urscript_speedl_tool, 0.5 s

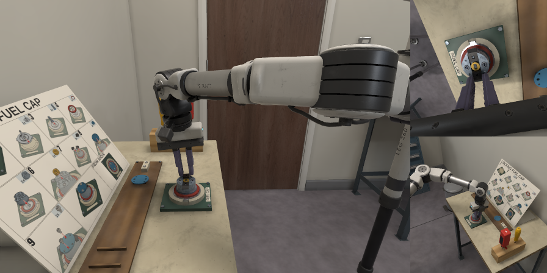R -52 318 566, 11 99 -1, -99 11 -1, 16. Camera 385, 0 37 93, 100 1 0

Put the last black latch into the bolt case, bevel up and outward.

speedl(in_tool([0.001, 0.000, 0.003, -0.13, 0.00, 0.01]), a=5)
rq_move(233)
